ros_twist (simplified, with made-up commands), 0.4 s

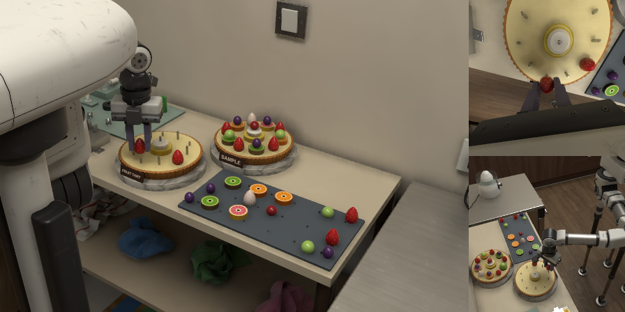R 669 220 97, 0 0 -100, 49 -87 0, 27. Base. Camera -147 -550 729, 73 45 -51, 54 -84 3

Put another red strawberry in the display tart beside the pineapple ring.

twist: {linear: {x: 0.000, y: 0.000, z: -0.064}, angular: {x: 0.00, y: 0.00, z: 0.00}}
gripper: {position: 0.015}
cmd_vel: {linear: {x: 0.000, y: 0.000}, angular: {z: 0.000}}
